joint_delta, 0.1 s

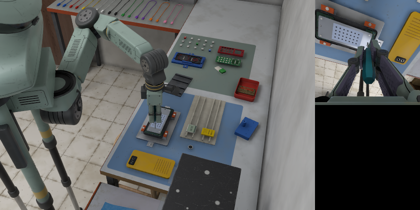R joints -73 108 72 135 64 89 -53, 540 3 115, 0 0 -100, -20 -98 0, 12. Torso joints 606. Base. Camera 399 -782 926, 14 71 -69, 98 -19 -1

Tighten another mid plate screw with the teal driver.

R504508505494498493248488
